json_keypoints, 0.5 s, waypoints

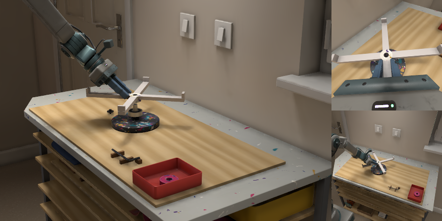R 648 -68 114, 53 -51 -68, -70 -71 -1, 21. Camera -107 -1462 599, 52 79 -33, 84 -55 -1
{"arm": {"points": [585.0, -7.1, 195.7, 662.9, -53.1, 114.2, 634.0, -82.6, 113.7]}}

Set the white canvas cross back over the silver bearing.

{"arm": {"points": [585.4, -5.7, 191.3, 655.6, -59.0, 109.3, 641.7, -73.3, 109.2]}}
